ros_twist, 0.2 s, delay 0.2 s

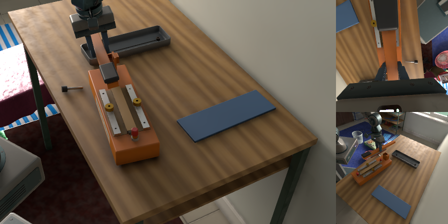R 480 -80 182, 11 -8 -99, -76 64 -13, 30. Base. Camera -326 -757 909, 64 36 -68, 52 -86 4

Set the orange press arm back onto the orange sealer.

twist: {linear: {x: -0.075, y: -0.183, z: -0.002}, angular: {x: -0.03, y: -0.04, z: -0.02}}
gripper: {position: 0.019}
cmd_vel: {linear: {x: 0.000, y: 0.000}, angular: {z: 0.00}}
